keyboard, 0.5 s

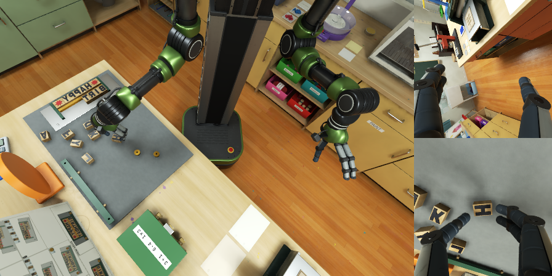R -312 809 360, 0 100 0, 99 0 -16, 45, tips 0 -32 145, 12 31 147, -12 31 147. L 495 618 193, 15 62 -77, -11 78 61, 126, tips 0 75 145, 12 -74 147, -12 -74 147. Base. Camera 869, 10 91 41, 99 -10 0

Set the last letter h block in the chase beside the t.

R> f23
